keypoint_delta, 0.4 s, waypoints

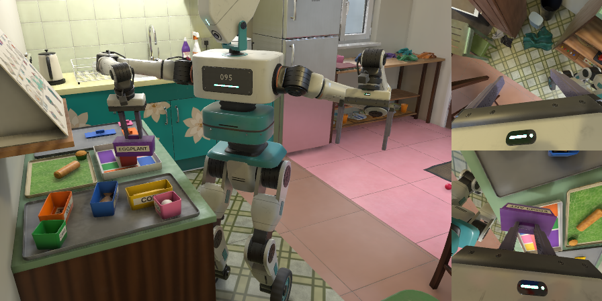R -361 504 1373, 0 97 25, -100 0 -1, 41. L 415 454 1123, -11 97 -23, -91 0 42, 128. Base. Camera 675, -1 39 92, 100 2 0

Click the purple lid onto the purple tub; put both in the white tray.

R433494601512500472543499519 L500500500500500500500500500 B500500500
